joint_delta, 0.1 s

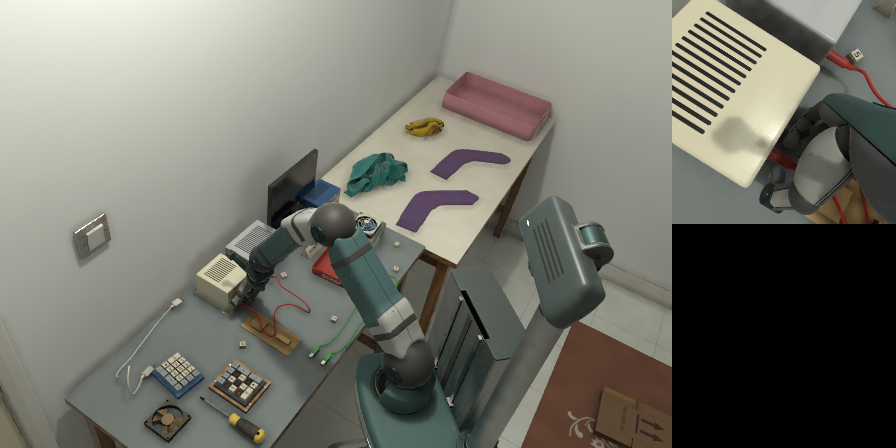R joints 58 44 104 19 86, 381 -445 32, 58 21 -79, -57 -59 -57, 15, tips 17 25 107, 17 67 108, 7 44 69. Torso joints 617. Base. Camera 492 653 1388, -24 -70 -68, -97 23 10

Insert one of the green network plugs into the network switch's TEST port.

R500500500500500497t501502500i500498500m499500505 B500500500
